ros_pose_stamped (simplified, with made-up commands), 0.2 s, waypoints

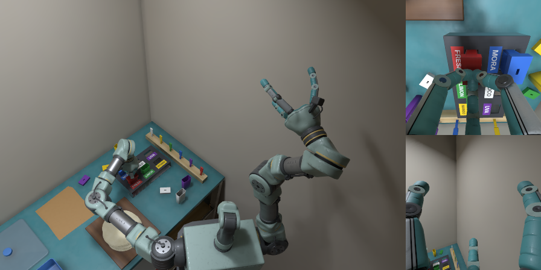R 228 -147 981, 96 21 18, 27 -86 -44, 142, tips 0 -82 147, 71 41 147, -71 41 147. L 554 356 121, 2 0 -100, 35 94 1, 0, tips 0 5 146, 6 -5 146, -6 -5 146. Base. Camera -376 213 1533, 63 -15 -76, -15 -99 7
right_pose: {position: {x: 0.2283, y: -0.1466, z: 0.9814}, orientation: {x: -0.635, y: 0.078, z: -0.724, w: 0.257}}
right_gripper: {position: 0.1421}
right_thumb: {thumb_x: 0.0000, thumb_y: -0.0818, thumb_z: 0.1467}
right_index: {index_x: 0.0708, index_y: 0.0408, index_z: 0.1467}
right_middle: {middle_x: -0.0708, middle_y: 0.0408, middle_z: 0.1467}
left_pose: {position: {x: 0.5540, y: 0.3561, z: 0.1205}, orientation: {x: 0.178, y: 0.984, z: 0.002, w: 0.009}}
left_gripper: {position: 0.0000}
left_thumb: {thumb_x: 0.0000, thumb_y: 0.0052, thumb_z: 0.1458}
left_index: {index_x: 0.0055, index_y: -0.0047, index_z: 0.1458}
left_middle: {middle_x: -0.0061, middle_y: -0.0047, middle_z: 0.1458}
base: {forward: 0.0000, left: 0.0000, turn_left: 0.000}

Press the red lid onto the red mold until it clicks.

right_pose: {position: {x: 0.2302, y: -0.1460, z: 0.9814}, orientation: {x: -0.636, y: 0.078, z: -0.724, w: 0.257}}
right_index: {index_x: 0.0707, index_y: 0.0408, index_z: 0.1468}
right_middle: {middle_x: -0.0707, middle_y: 0.0408, middle_z: 0.1468}
left_pose: {position: {x: 0.5515, y: 0.3551, z: 0.1168}, orientation: {x: 0.179, y: 0.984, z: -0.002, w: 0.000}}
left_thumb: {thumb_x: 0.0000, thumb_y: 0.0010, thumb_z: 0.1427}
left_index: {index_x: -0.0006, index_y: 0.0004, index_z: 0.1407}
left_middle: {middle_x: 0.0011, middle_y: 0.0003, middle_z: 0.1408}
base: {forward: -0.0001, left: 0.0000, turn_left: -0.001}
